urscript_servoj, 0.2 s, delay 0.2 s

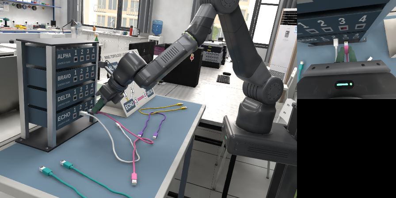R joints -33 51 81 -49 30 82, 686 260 95, 56 -9 -82, -16 -99 -1, 13. Torso joints 480. Camera 374 1061 414, 15 -94 -29, -98 -18 11
servoj([-0.5844, 0.8863, 1.4142, -0.8572, 0.5305, 1.4375])
rq_move(224)
set_torso([0.480])

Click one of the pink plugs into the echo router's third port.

servoj([-0.5819, 0.8937, 1.4112, -0.8657, 0.5241, 1.4454])
rq_move(255)
